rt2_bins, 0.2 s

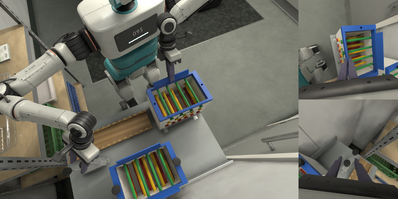R 432 -486 274, 16 -56 -81, -95 -30 2, 50. L 329 53 265, 35 -7 -93, 92 -19 36, 5. Base. Camera 589 -220 912, -33 18 -93, 56 82 -4

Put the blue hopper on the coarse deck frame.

0 128 128 128 128 128 128 155 130 128 127 128 128 128 255 128 128 128
